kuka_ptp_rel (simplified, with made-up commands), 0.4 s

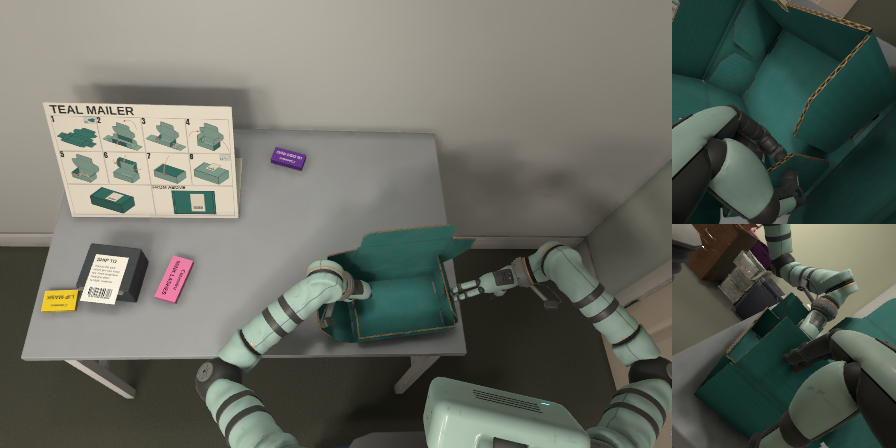R joints 53 62 -33 102 141 -81 -36, 478 -160 890, -3 30 -95, -8 95 30, 81, tips 13 -11 103, 18 87 105, 4 87 106. L joints 51 42 -32 109 93 -94 -1, 503 108 818, 17 12 -98, -16 98 9, 0, tips 14 -31 91, 16 -42 92, 6 -38 51. Torso joints 169. Base. Camera 79 243 1974, 47 -8 -88, -3 -100 7

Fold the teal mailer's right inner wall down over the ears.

R: PTP_REL {A1 -0.85, A2 -2.46, A3 -0.22, A4 0.30, A5 -1.78, A6 2.33, A7 -0.65}
R: SET_middle({middle_x 0.1, middle_y 1.2, middle_z -1.2})
L: PTP_REL {A1 -0.07, A2 0.08, A3 0.02, A4 0.16, A5 0.01, A6 0.00, A7 0.06}
